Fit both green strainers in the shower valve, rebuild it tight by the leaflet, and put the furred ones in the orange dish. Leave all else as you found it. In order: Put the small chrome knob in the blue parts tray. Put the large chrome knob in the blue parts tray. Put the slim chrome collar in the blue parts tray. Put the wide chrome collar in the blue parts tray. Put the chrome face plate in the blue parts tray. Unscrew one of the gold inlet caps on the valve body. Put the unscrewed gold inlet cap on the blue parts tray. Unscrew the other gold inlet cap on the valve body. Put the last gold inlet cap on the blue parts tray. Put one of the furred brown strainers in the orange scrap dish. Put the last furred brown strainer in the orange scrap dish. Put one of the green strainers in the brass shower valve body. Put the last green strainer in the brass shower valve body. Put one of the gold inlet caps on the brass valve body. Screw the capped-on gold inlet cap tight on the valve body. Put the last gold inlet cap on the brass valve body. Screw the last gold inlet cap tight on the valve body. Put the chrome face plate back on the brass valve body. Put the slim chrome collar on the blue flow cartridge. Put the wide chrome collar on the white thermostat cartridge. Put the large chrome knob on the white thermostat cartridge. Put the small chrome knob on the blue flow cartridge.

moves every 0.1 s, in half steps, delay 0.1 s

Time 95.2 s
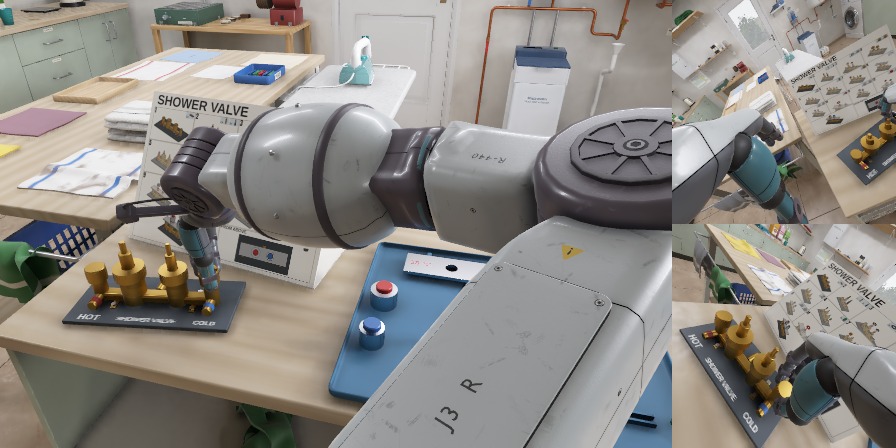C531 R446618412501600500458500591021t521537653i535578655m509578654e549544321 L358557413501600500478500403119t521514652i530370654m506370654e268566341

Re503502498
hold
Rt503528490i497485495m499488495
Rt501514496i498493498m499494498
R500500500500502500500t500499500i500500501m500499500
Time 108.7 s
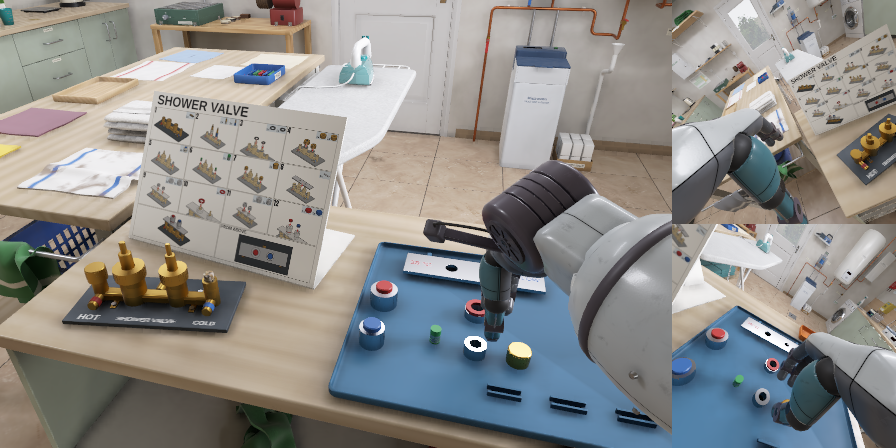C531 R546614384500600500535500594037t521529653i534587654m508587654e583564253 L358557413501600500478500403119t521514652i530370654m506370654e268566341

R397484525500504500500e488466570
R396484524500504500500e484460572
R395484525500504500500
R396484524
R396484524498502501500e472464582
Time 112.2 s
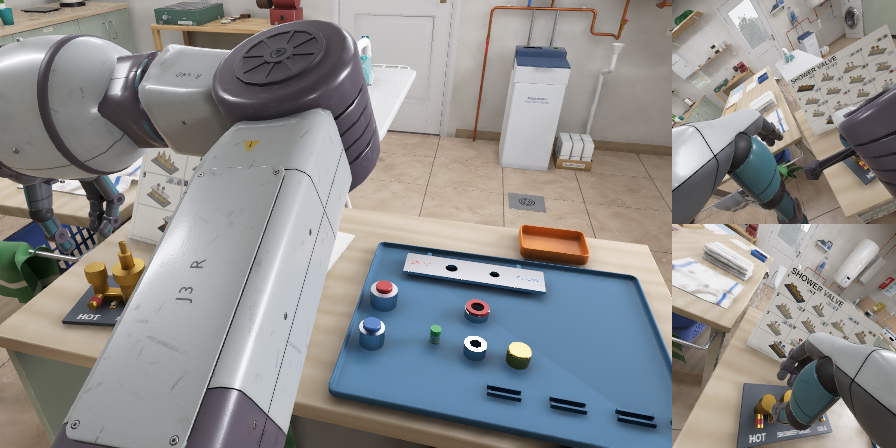C531 R399607416500600500551500586033t522533653i534586654m509585654e492535352 L358557413501600500478500403119t521514652i530370654m506370654e268566341

R499574498e494532513
R499560498t500508498i500496499m500496499e495526510
R499544498t499500500i500497499m500500501
R502526499t500503500i499496499m500499500
R503514501t500497501i500500501m500501501
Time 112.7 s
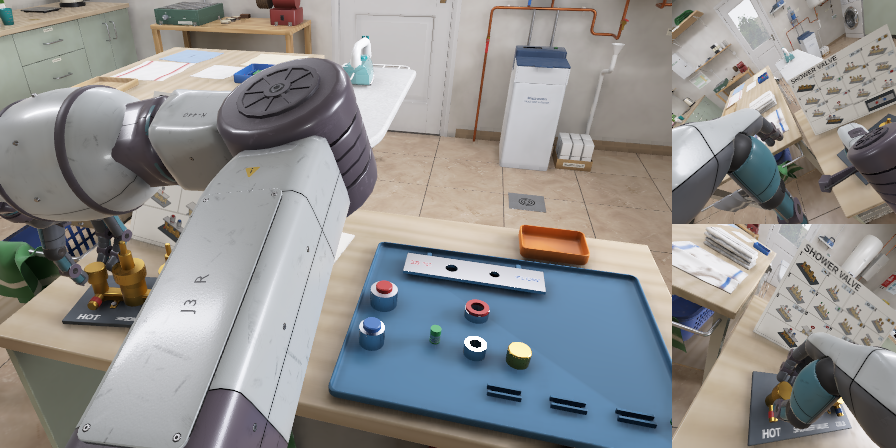C531 R398619416500600500551500586029t521534653i534583654m509584654e491541354 L358557413501600500478500403119t521514652i530370654m506370654e268566341

hold
Rt500497500
hold
Rt500502500i500497500m500498500
R503500501t500505500i500494500m500495500
R504500502500498500500i500494500m500495500
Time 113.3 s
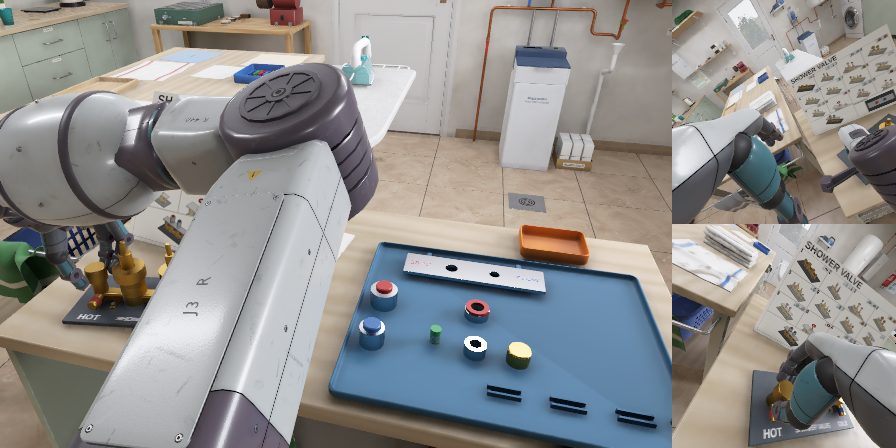C531 R399620416500600500551500586028t521533653i534581655m509582655e492542354 L358557413501600500478500403119t521514652i530370654m506370654e268566341

R503500501500496500500t500499500i500493500m500495500
R503500501500492500500i500499499m500495500
R502500499500480500500t500501500i500497499m500499500
R499500498498464501500t501517496i498491497m499494497e536498489
R499500498498436501500t503531490i497483495m499488494
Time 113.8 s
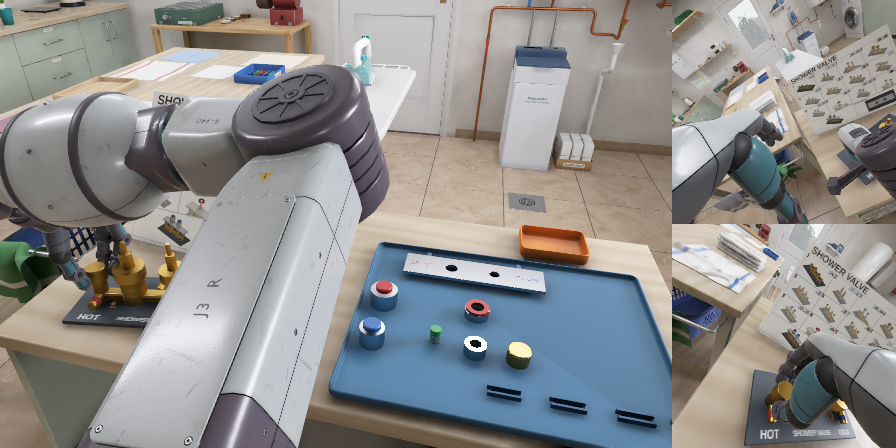C531 R399620416501600499532500595023t522535653i534578655m509577654e496542353 L358557413501600500478500403119t521514652i530370654m506370654e268566341

R499500498500412500500t504540484i496478492m499483491e588518474
R502500499499402503500m499483492
R500500500499404503500i497477492e577518472
R500500500499412503500t504537485e560514476
R499500498499422503500
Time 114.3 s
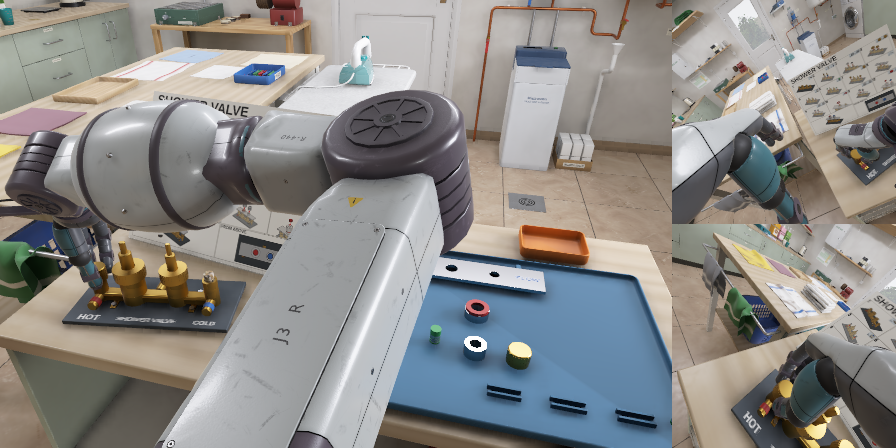C531 R399620416501600500452500588020t522536652i534578655m508576654e515546347 L358557413501600500478500403119t521514652i530370654m506370654e268566341

R500500500499430503500
R500500500499450503500e519530497 Le501500502
hold
R499500498498494501500
hold
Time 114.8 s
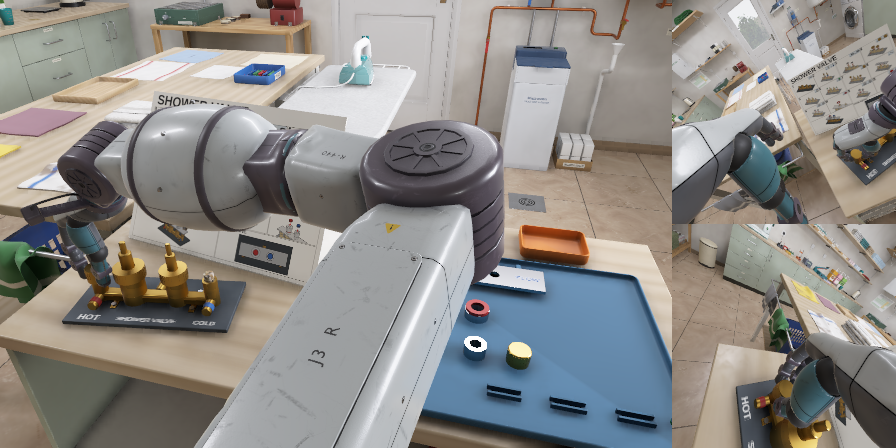C531 R399620416500600501429500570020t521536653i535577655m508576654e520552346 L358557413501600500478500403119t521514652i530370654m506370654e268566341

Rt504535487i496479492m500484493
Rt503533488i496480492m500485493
R498500501499502498500t501516496i498491497m500493497
Rt500500499i501500500m499500500
R499500503499504498500t500500499i500501500
R499500503500504500500t500500499i500501500m500501500
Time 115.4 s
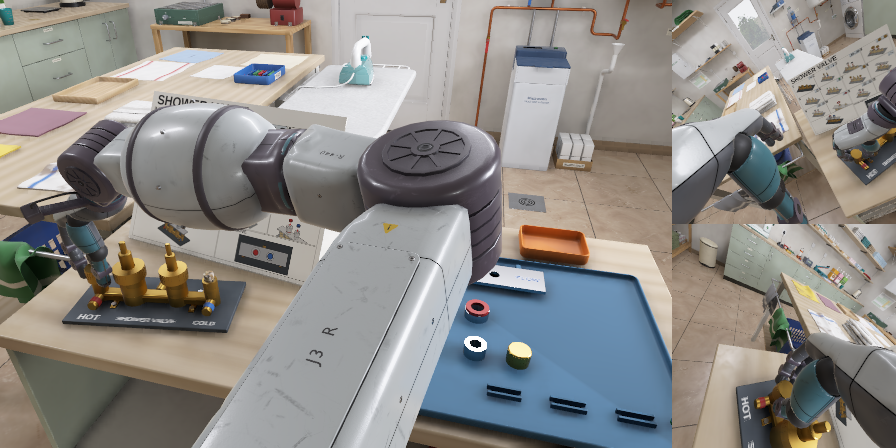C531 R399620417500600500430500571023t521534653i535578655m508577654e519552346 L358557413501600500478500403119t521514652i530370654m506370654e268566341

R500500500500512500500t500501500i500501500
R500498500500522500500t501500500i500502500m500502500
R500500500500542500500t501498500i500505500m500505500e492502505
R499502498500564500500t501497500m500504500e486540516 Le503502501
R499502498502578499500i500502500m500502500e472562527
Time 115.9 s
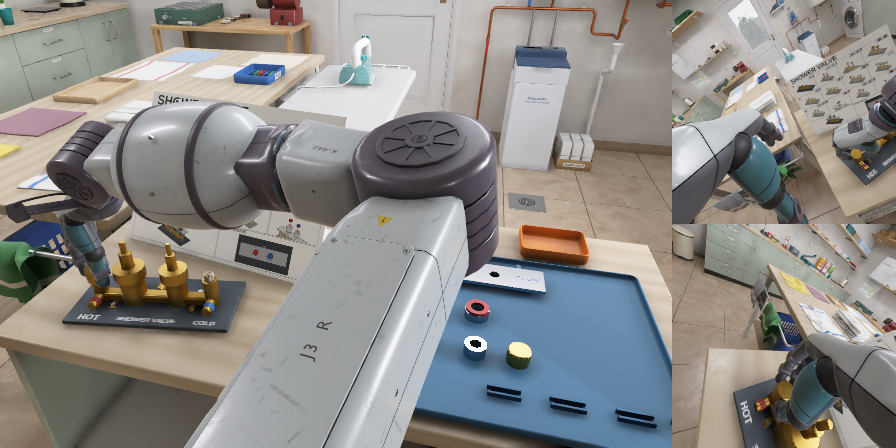C531 R399620417500600499448501586030t521532653i535582655m508581654e517554348 L358557413501600500478500403119t521514652i530370654m506370654e268566341

R500500500502590499500t500500501i500501500
R499502498501600497500t500502500i499500499m501501500
R499498498501606497500
R498498497502604496500t500502500i499500500e395468532
R500498500501572494500
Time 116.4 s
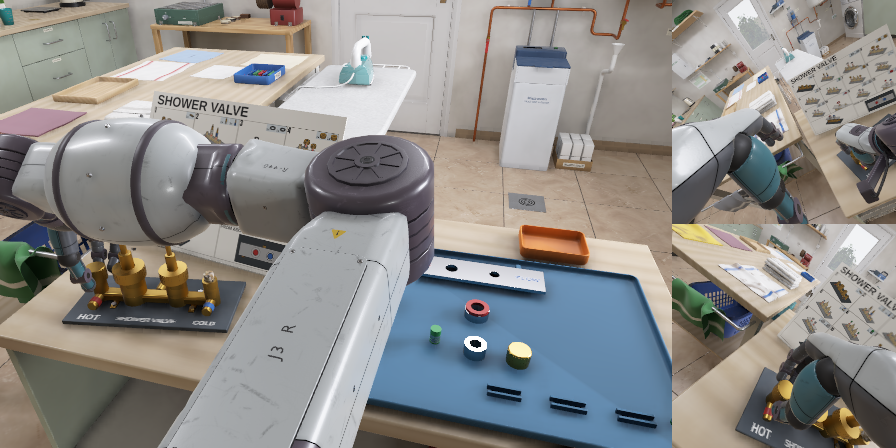C531 R399620416498600499540501592031t522532653i534584654m509583654e500556355 L358557413501600500478500403119t521514652i530370654m506370654e268566341

hold
hold
hold
Rt499500500i500498500m500499500
R500500500500498500500i500494500m500496500
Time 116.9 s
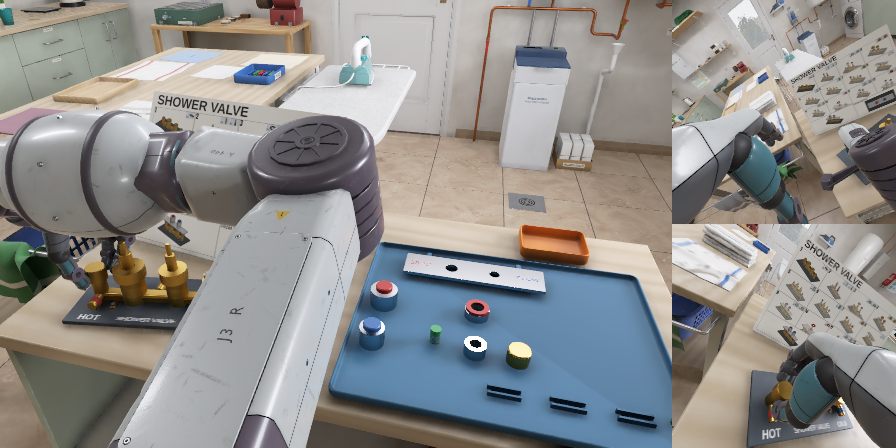C531 R399620416500600500551500586031t522532653i534584655m509583654e495554356 L359557413501600500478500403119t521514652i530370654m506370654e268567341

R500500500500496500500
R500500500500492500500i500494500m500496500
R500500500500480500500i500499500m500496500e519492493
R500500500500464500500m500496500
R500500500500436500500m500496500
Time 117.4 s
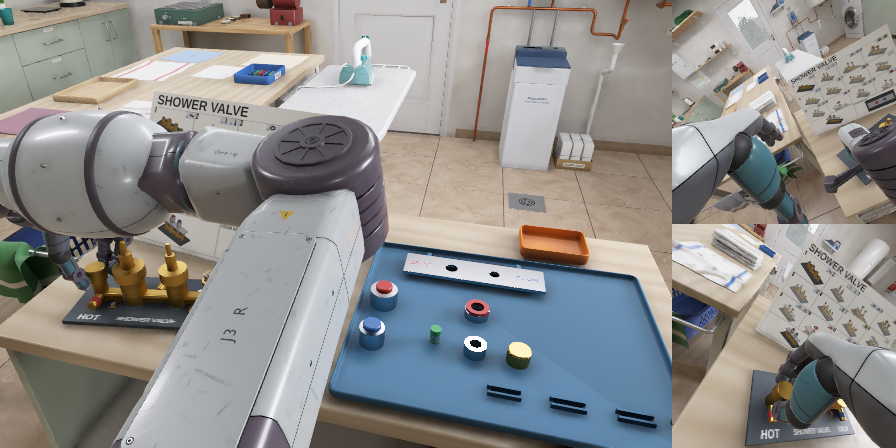C531 R399620417501600500542500591027t521531653i534579655m509577654e498553355 L358557413501600500478500403119t521514652i530370654m506370654e268566341

R500502500498410501500t501506499i499495499m500498499e583518473
R500500500499400503500t502517496i499489497m500494497
R499500498499402503500t503527492i498485495m499490495e578520469
R498500501499412503500t503529491i498484495m499488495e559512474
R498498501498420504500i497483494m499487494
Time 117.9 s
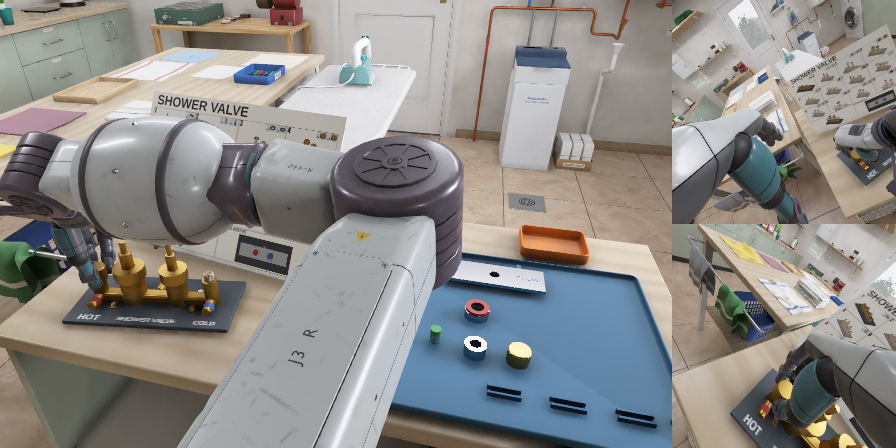C531 R399620417502600500464501593021t521535653i534578655m508575654e517557349 L359557413501600500478500403119t521514652i530370654m506370654e268566341

R498498501498428504500t503528491m500488495e533532488
R498498501499454506500
R498498501499482503500
Rt503526492i497485495m499489495
Rt503523493i498486496m499490496
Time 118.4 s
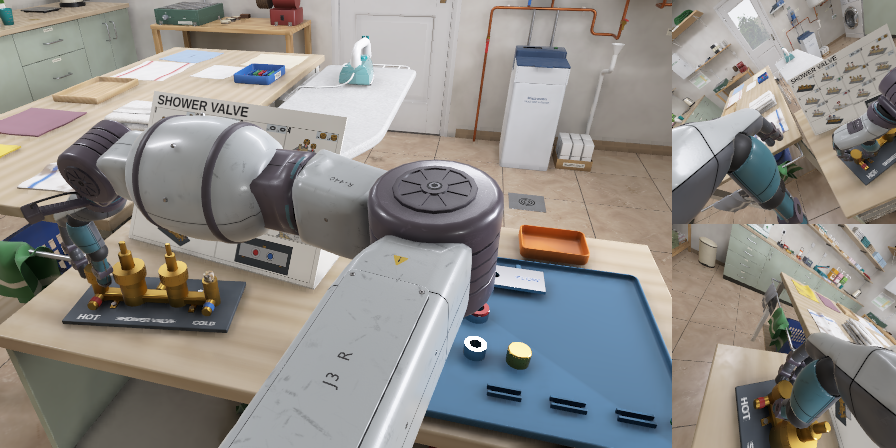C531 R399620417501600500429500570021t521534653i534577655m509575654e520561347 L358557413501600500478500403119t521514652i530370654m506370654e268567341

Rt502516496i498490497m500494497
Rt501506499i499496499m500498499
R500500500500502500500t501500500i500501500m501500500
R500500500500504500500t500500499m500501500
R500500500500506500500t500500499i500501500
R499500498500514500500t500500499m500501500
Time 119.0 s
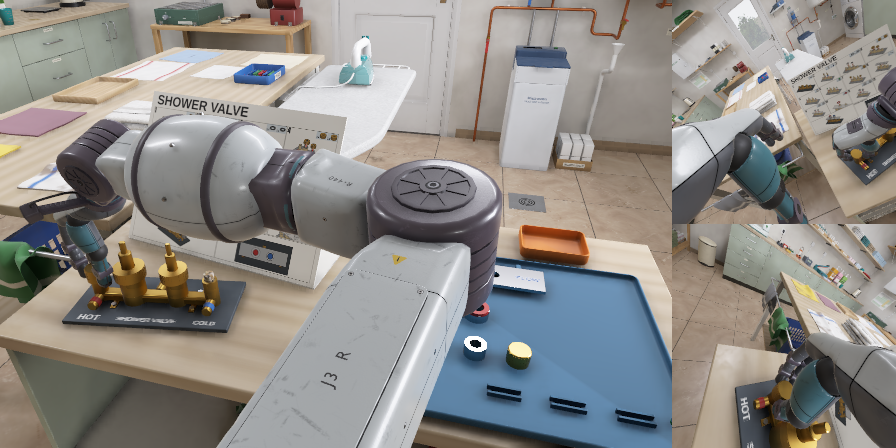C531 R399620417500600500431500572025t521532653i534579655m509576654e520561347 L358557413501600500478500403119t521514652i530370654m506370654e268567341

R499500498500524500500t500498500i500503500m500503500
R501500497500546500500t500497500i500504499m500504499e490492504
R501500497500568500500i500503499
R499498498502582499500t501500500i500501500m500501500e454470517
R500500500502592499500t501502500i500501500m500502501
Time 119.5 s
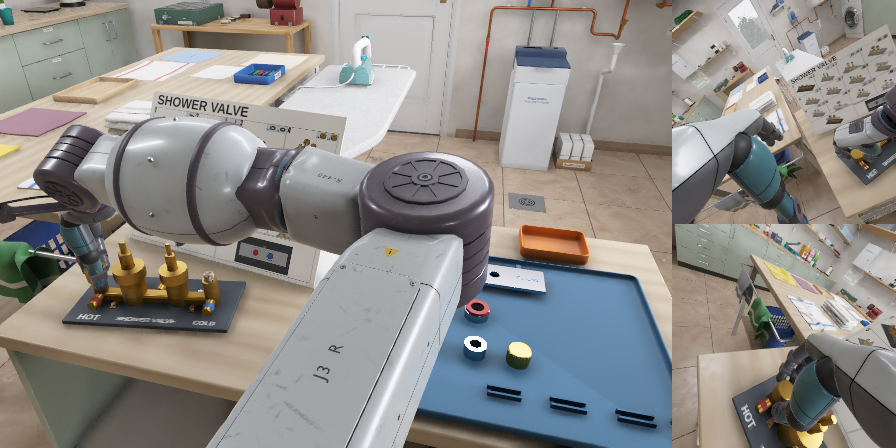C531 R399620416500600499471501596032t521529653i534582654m509581653e515557349 L359557413501600500478500403119t521514652i530370654m506370654e268566341

R500498500501600497500t500503500m500502501e417466530 Le500498500
R502502499501606497500t500502501
R499498498502600496500m500501500e399480531
R499498498501562494500i499500500m500501500
R500498500500524496500t500501500
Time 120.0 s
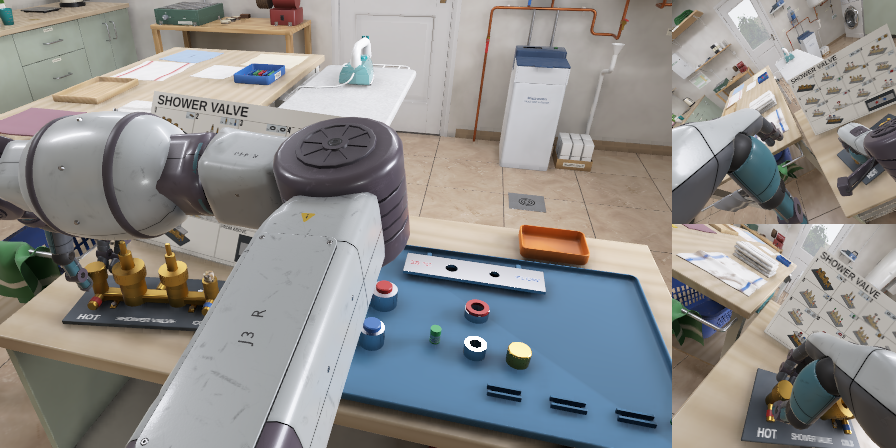C531 R399620416499600500548501588031t521532653i534583654m509583654e495553356 L358557413501600499478500403119t521514652i530370654m506370654e268566341

hold
R502500499
Ri500499500m500499500
Ri500496500m500496500
R500500500500496500500
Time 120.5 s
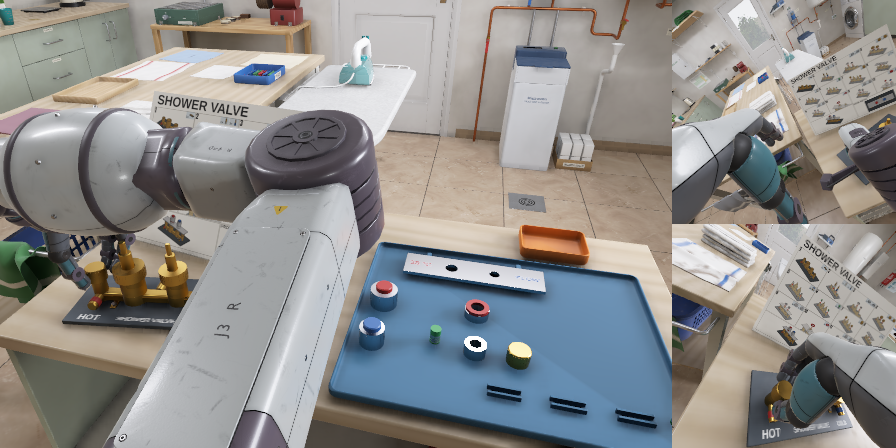C531 R399620416500600500552500586029t521532653i533582654m509582654e494552356 L358557413501600500478500403119t521514652i530370654m506370654e268566341

R500500500500494500500i500496500m500496500
R503500501500490500500i500501500m500496500
R500500500500480500500m500496500
R500500500500462500500m500495500
R500502500500434500500t501506499i500497499m500499499e561502480
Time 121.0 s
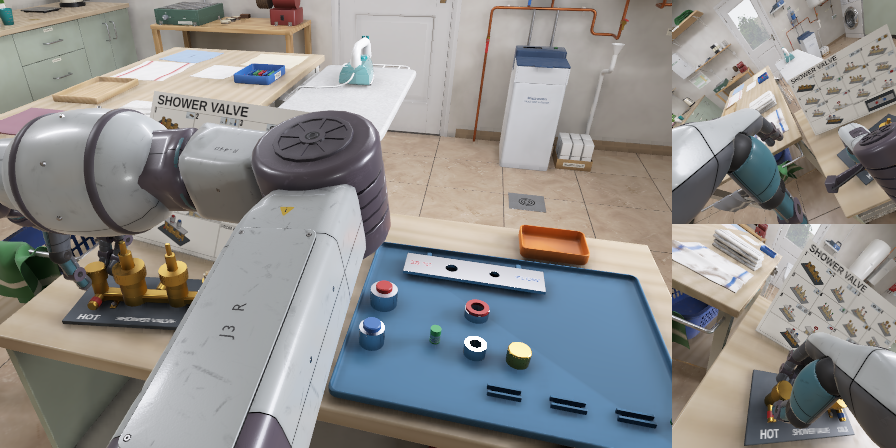C531 R399620416501600500541500591027t521532653i533581655m509577655e499553355 L358557413501600500478500403119t521514652i530370654m506370654e268566341

R498502501498408501500t501515496i499493498m500495497
R498500501499400503500t502525493i499488497m500491495e589526469
R499500503499402503500t503528490i498486496m499487494e576520470 Le501500497
R498498501499412503500t502527491e559514474
R498498501499422503500t502527491
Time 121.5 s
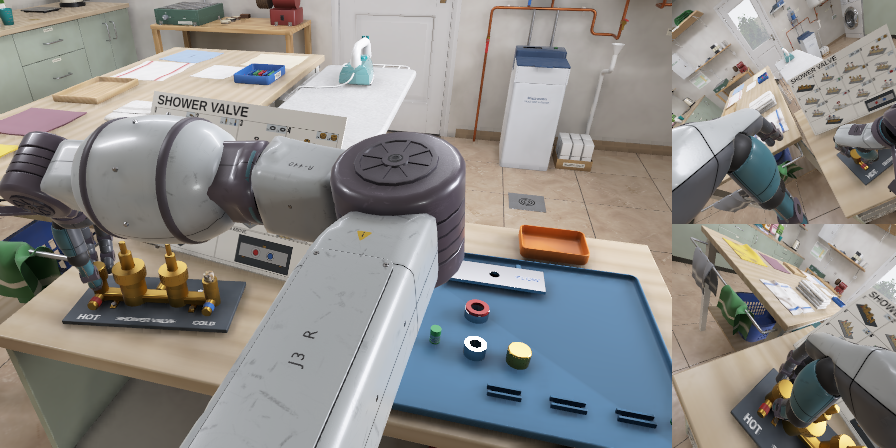C531 R399620417502600500456501590021t522536653i533579654m508576653e517556348 L359556413501600500478500403119t521514652i530370654m506370654e268566341

R498498501498432504500m500488495e528534492
R498498504498456504500
hold
hold
hold
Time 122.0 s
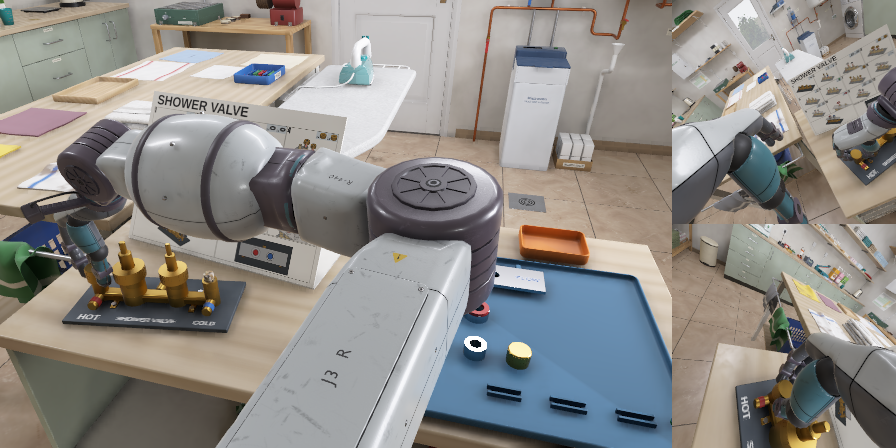C531 R399620417501600500429501570021t522535653i533579654m509576653e521561347 L359557413501600500478500403119t521514652i530370654m506370654e268567341

Rt501521494i499490497m499491496
R498498501500502500500t500507498i500497499m500497499
R498498501500504500500t500499500i500501500m500501500
R498498501500508500500
R499498498500516500500i499501500m500501500
R499500498500526500500t500501500i500501500m500501500
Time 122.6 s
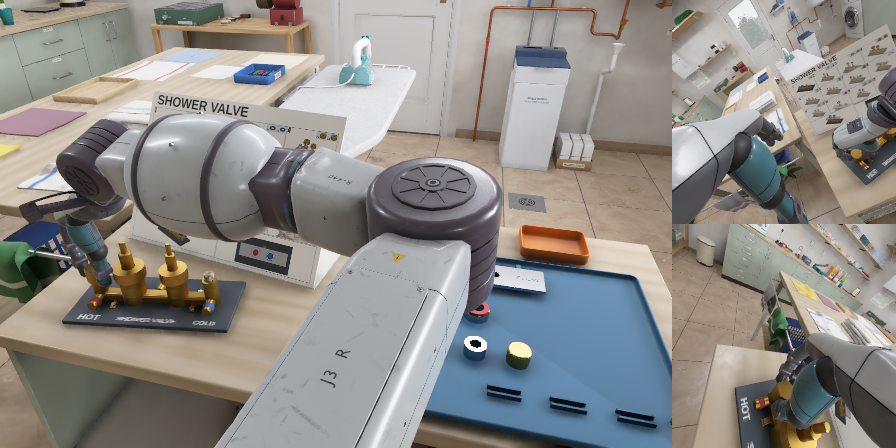C531 R399620417500600500432500573026t521532653i534580654m509577654e520560347 L358557413501600500478500403119t521514652i530370654m506370654e268567341

R499500498500548500500t500499500i500503500m500502500
R501500497500570500500
R501500497502584499500t501499499i500501500m500501499
R502500499501594497500i500499500
R500500500501602497500t501501500e413470532
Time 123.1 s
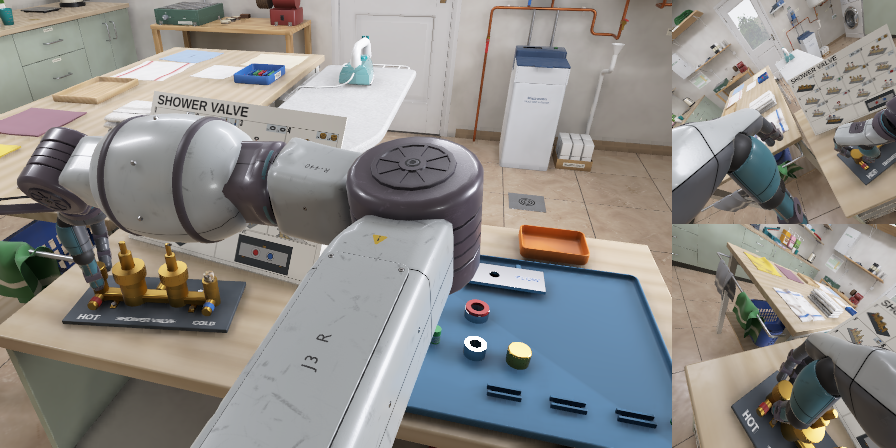C531 R399620416499600499481501598029t521532653i534582654m509579653e512555351 L358557413501600500478500403119t521514652i530370654m506370654e268567341

R500500500501606497500t500501500
R499498498502596496500m500501501e403486531
R499500498501558494500
Rm500502500
Rm500502500
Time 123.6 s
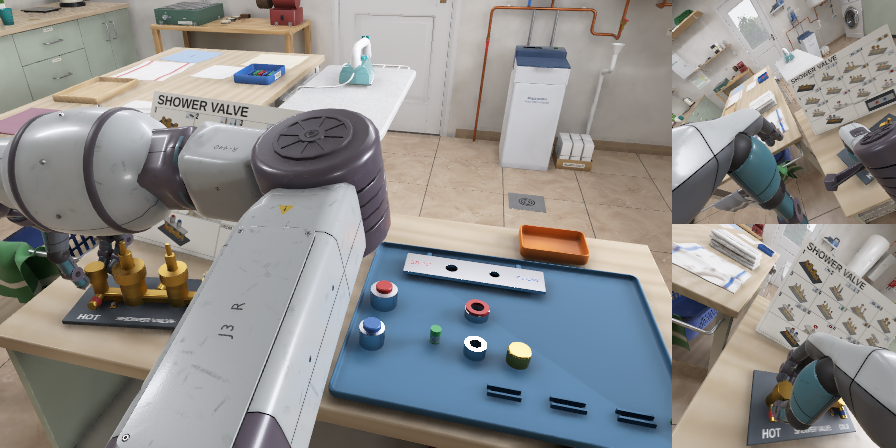C531 R399619416499600500551500586029t522532653i534581654m509580654e495552356 L358557413501600499478500403119t521514652i530370654m506370654e268567341

Rm500501500
hold
Rt500499501i500501501m500501501
R500502500500500500500i500498501m500497501
Ri500496500m500496500
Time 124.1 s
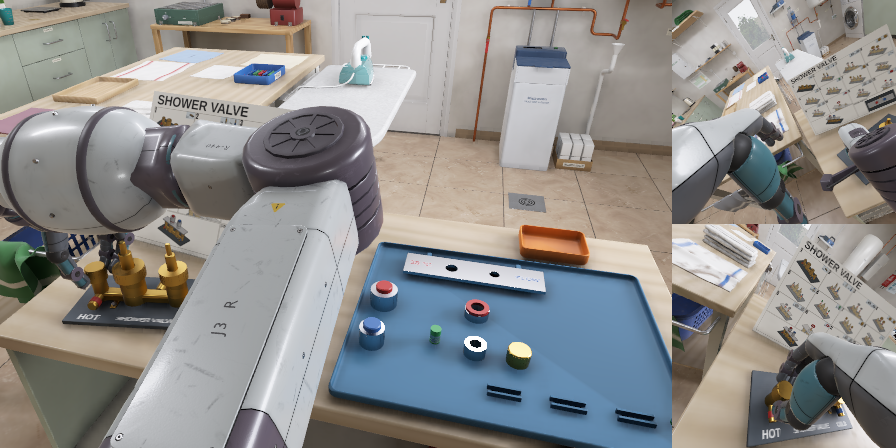C531 R399619416501600500551500586031t522531653i534582655m509582654e494552356 L358557413501600500478500403119t521514652i530370654m506370654e268567341

R502500499500496500500i500494500m500495500
R500500500500494500500i500498500m500495500
R500500500500484500500m500495500
R499500498500470500500m500498500
R500500500498444501500t500510498i499493498m500497498e551500484
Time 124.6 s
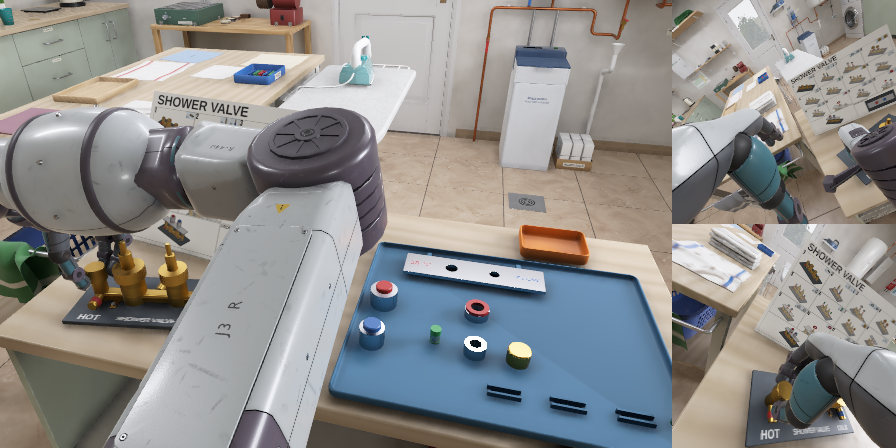C531 R399620416501600500544500590026t522531654i534579655m509576655e498552355 L358557413501600500478500403119t521514652i530370654m506370654e268567341

R498500501498416501500t501521495i498488497m499492496
R498500501499402503500t503530491i498483495m499487494e588522470
R498500501499402503500e580522470
R498500501499408503500t503529490i498483494m500487494e567514471
R498500501499418503500i497483494
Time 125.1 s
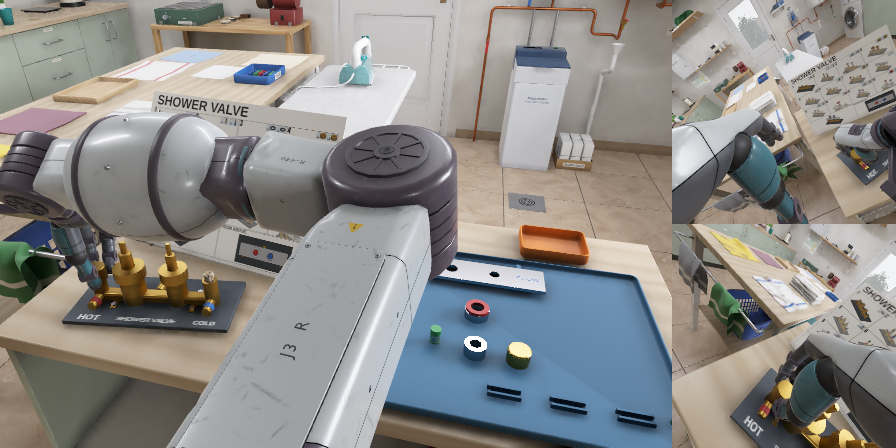C531 R399620417502600500462501592021t521535653i535577655m508575654e516555349 L359557413501600500478500403119t521514652i530370654m506370654e268567341

R498500501498424504500e535528487
R498500501498444504500
hold
hold
R499500498501500502500t503522494i497487496m499490496
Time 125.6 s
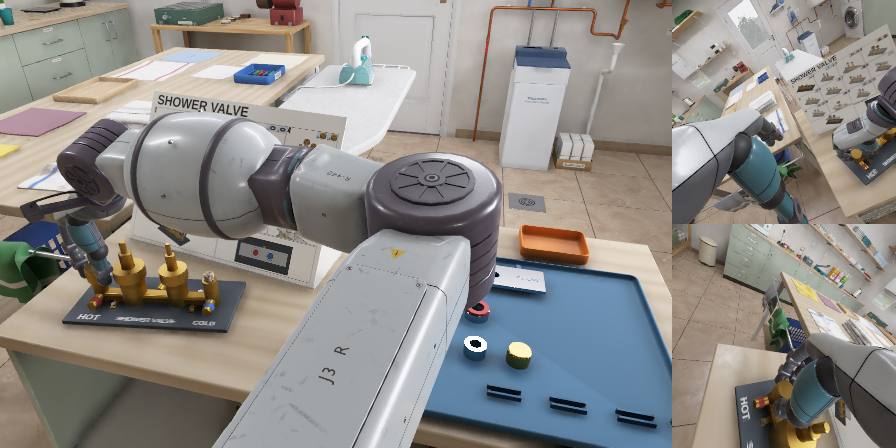C531 R399620417501600500429501571021t521535653i535577655m509575654e520559347 L359557413501600500478500403119t521514652i530370654m506370654e268567341

Rt503520494m499491496
Rt504522494
Rt502511497i499493498m500495498
R499500498499502498500t499500500i501500500m501500500
R499500498499504498500t500499500
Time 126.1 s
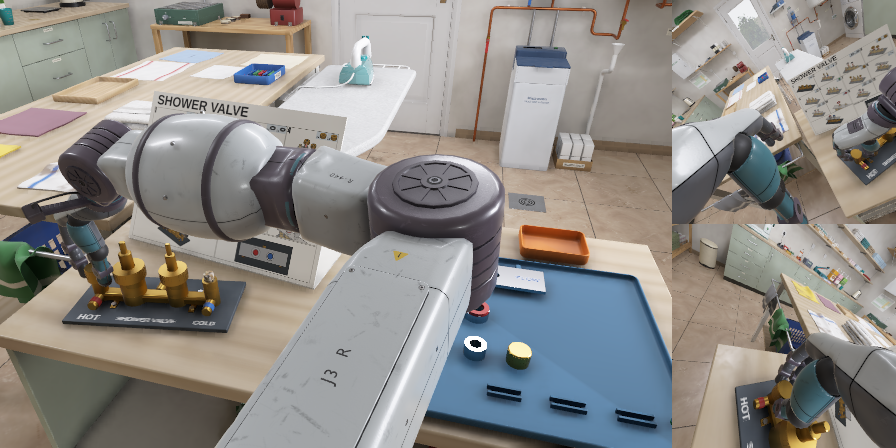C531 R399620417500600500429500571023t521534653i535578655m509575654e521560347 L358557413501600500478500403119t521514652i530370654m506370654e268567341

R499500498500504500500i500501500m500501500
R499500498500510500500t501500500
R499500498500520500500t501499500i499502500m500501500
R499500498500540500500t501496500i499504500m500504500e491492504
R501500497500562500500i499505499m500504499
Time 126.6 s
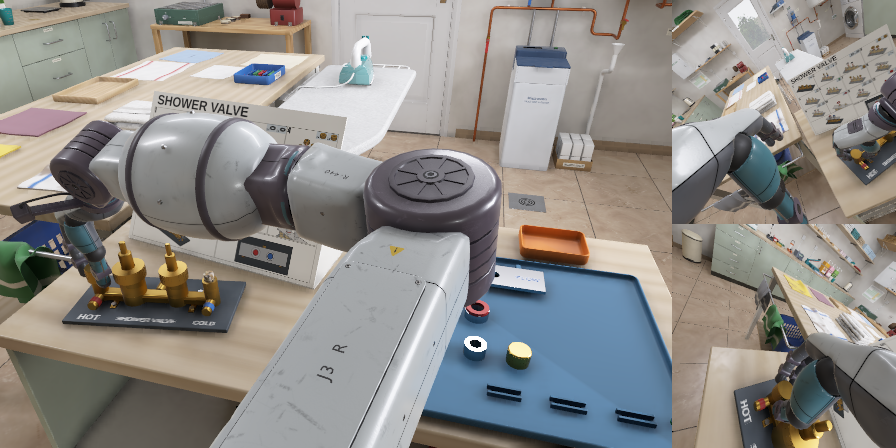C531 R399620417500600500442500582028t521531653i535581655m509578654e519558347 L358557413501600500478500403119t521514652i530370654m506370654e268567341

R502500499500578500500i500502499m500504499
R502498499501590497500t500501500i500502500m500503500e439464523
R500500500501600497500t500503500 Le499496498
R500498500502606496500t500504500i499500500
R500498500502606496500e397482533
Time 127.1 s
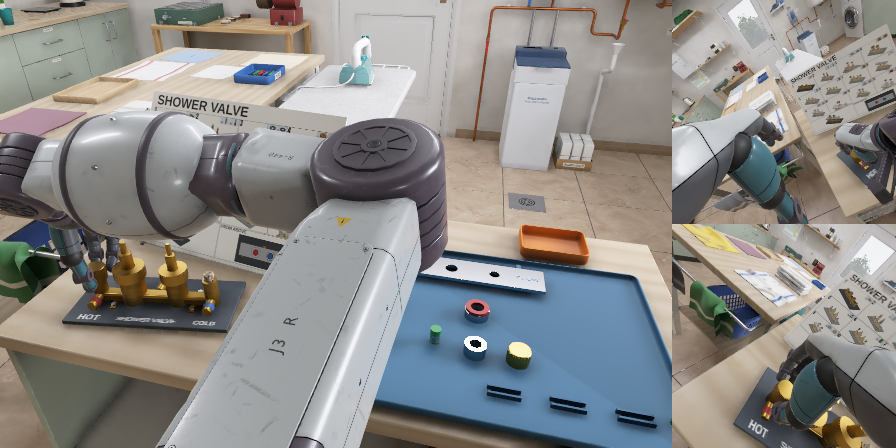C531 R399620416499600499520501598032t521531653i534584655m509583654e504552353 L358557413501600500478500403119t521514652i530370654m506370654e268566341

R499500498502574496500
R500500500502534496500
R503500501
hold
Ri500499500
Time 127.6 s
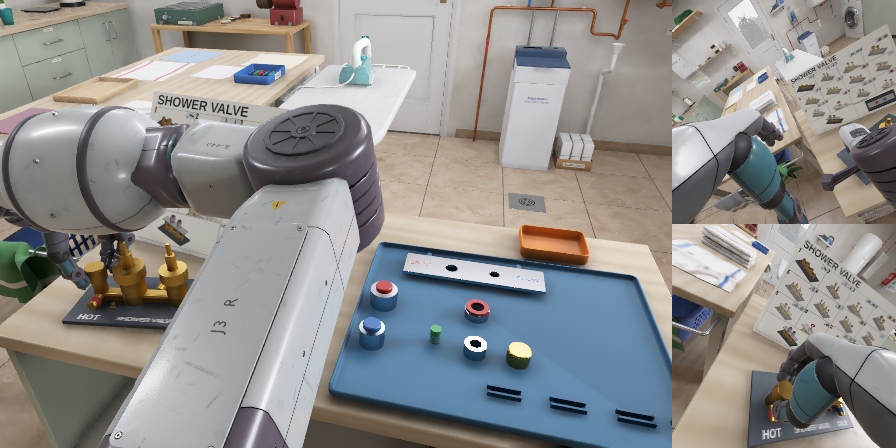C531 R399619416500600500552500586031t521532653i533584655m509583654e494551356 L359557413501600500478500403119t521514652i530370654m506370654e268566341

R500500500499498498500i500496500m500496500
Ri500495500
R501500502500496500500i500495500m500496500
R501500502500494500500i500499500m500496500
R500500500500482500500i500501500m500496500
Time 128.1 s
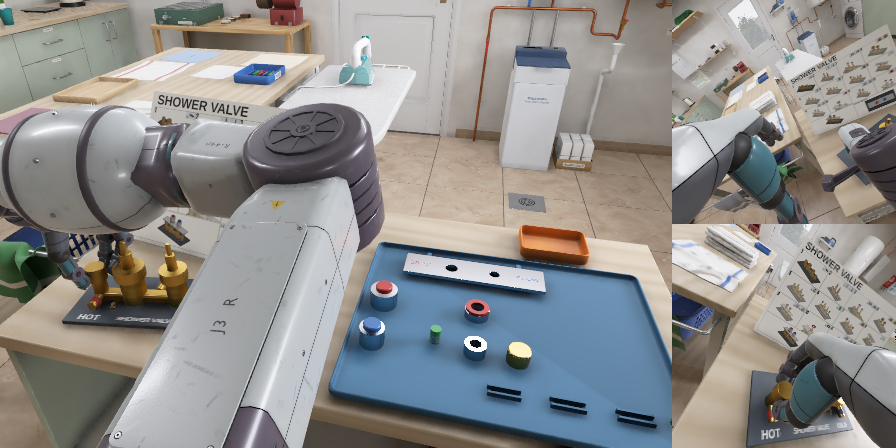C531 R399619416501600500548500588026t521532653i534580655m509577654e495551356 L358557413501600500478500403119t521514652i530370654m506370654e268566341

R500500500500468500500t500501500m500496500e531496489
R500500500498442501500t500504499i500497499m500500499
R498500501498414501500t501515497i499492498m500496498e581514474
R498500501499402503500t502523494i499488497m500492496
R500500500499402503500t503525493i498487497m500490496e582522469
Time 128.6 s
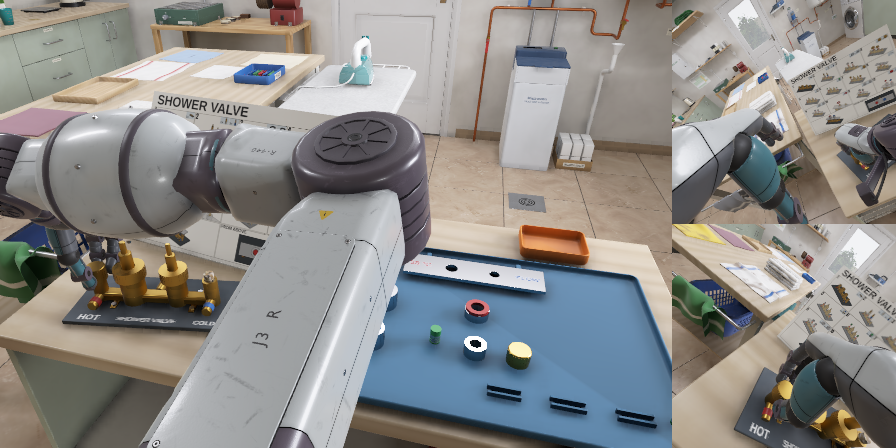C531 R399620416502600500484501599022t521535653i534579655m509576653e510553351 L359557413501600500478500403119t521514652i530370654m506370654e268566341

R498500501499408503500t503526491i498486495m499489495e565514472
R498500501499418503500t503527491i497485495m499488495
R498500501498426504500e531530489
R499498503498448504500
hold
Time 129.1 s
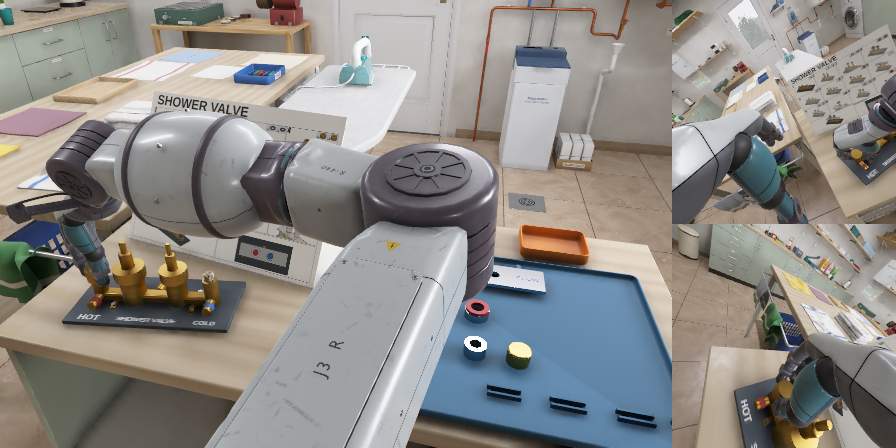C531 R399619417501600500429501571021t522536653i533579655m508575653e520558347 L359557413501600500478500403119t521514652i530370654m506370654e268566341

R498500501501496502500
Rt502523493i498487496m500492497
Rt501521494i499488497m500493497
hold
Rt501509498i499495499m500496499
